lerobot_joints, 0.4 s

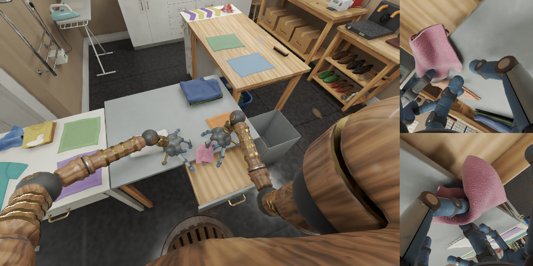R joints 83 12 -75 96 42 -102 -94, 540 -252 853, -2 50 -86, -4 86 50, 0, tips 0 -9 173, 116 0 177, -19 6 173, -116 0 177. L joints 32 54 -110 87 76 -39 -37, 587 -116 862, 0 -61 -79, 0 79 -61, 20, tips 0 20 179, 144 0 159, 0 -20 179, -146 0 157. Torso joints 532. Base. Head -20 56. Camera 103 -25 1764, 52 -19 -83, -34 -94 0
{"right_j1.pos": 83.1, "right_j2.pos": 11.6, "right_j3.pos": -74.8, "right_j4.pos": 96.2, "right_j5.pos": 42.0, "right_j6.pos": -102.4, "right_j7.pos": -93.7, "right_grip.pos": 0, "right_thumb_x.pos": 0.0, "right_thumb_y.pos": -8.7, "right_thumb_z.pos": 172.6, "right_index_x.pos": 115.9, "right_index_y.pos": 0.1, "right_index_z.pos": 176.9, "right_middle_x.pos": -19.3, "right_middle_y.pos": 6.0, "right_middle_z.pos": 172.6, "right_ring_x.pos": -115.8, "right_ring_y.pos": 0.0, "right_ring_z.pos": 176.8, "left_j1.pos": 32.4, "left_j2.pos": 54.3, "left_j3.pos": -109.8, "left_j4.pos": 86.8, "left_j5.pos": 75.9, "left_j6.pos": -38.8, "left_j7.pos": -36.6, "left_grip.pos": 10, "left_thumb_x.pos": 0.0, "left_thumb_y.pos": 19.9, "left_thumb_z.pos": 179.0, "left_index_x.pos": 144.4, "left_index_y.pos": -0.1, "left_index_z.pos": 159.1, "left_middle_x.pos": 0.0, "left_middle_y.pos": -19.6, "left_middle_z.pos": 178.8, "left_ring_x.pos": -146.4, "left_ring_y.pos": 0.0, "left_ring_z.pos": 157.1, "t1.pos": 532.3, "forward.pos": 0.0, "left.pos": 0.0, "turn_left.pos": 0.0, "pan.pos": -19.9, "tilt.pos": 56.0}

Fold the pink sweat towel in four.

{"right_j1.pos": 83.6, "right_j2.pos": 13.0, "right_j3.pos": -73.5, "right_j4.pos": 95.1, "right_j5.pos": 43.0, "right_j6.pos": -102.2, "right_j7.pos": -94.0, "right_grip.pos": 0, "right_thumb_x.pos": 0.0, "right_thumb_y.pos": 9.8, "right_thumb_z.pos": 158.3, "right_index_x.pos": 115.9, "right_index_y.pos": 0.1, "right_index_z.pos": 176.9, "right_middle_x.pos": 0.1, "right_middle_y.pos": -26.3, "right_middle_z.pos": 144.8, "right_ring_x.pos": -115.9, "right_ring_y.pos": 0.0, "right_ring_z.pos": 176.7, "left_j1.pos": 29.2, "left_j2.pos": 53.8, "left_j3.pos": -108.4, "left_j4.pos": 84.8, "left_j5.pos": 75.3, "left_j6.pos": -38.4, "left_j7.pos": -35.3, "left_grip.pos": 10, "left_thumb_x.pos": 0.0, "left_thumb_y.pos": 19.9, "left_thumb_z.pos": 178.8, "left_index_x.pos": 146.0, "left_index_y.pos": 0.0, "left_index_z.pos": 158.1, "left_middle_x.pos": 0.0, "left_middle_y.pos": -20.0, "left_middle_z.pos": 178.9, "left_ring_x.pos": -146.9, "left_ring_y.pos": 0.0, "left_ring_z.pos": 157.4, "t1.pos": 531.5, "forward.pos": 0.1, "left.pos": 0.0, "turn_left.pos": 0.0, "pan.pos": -19.8, "tilt.pos": 56.0}
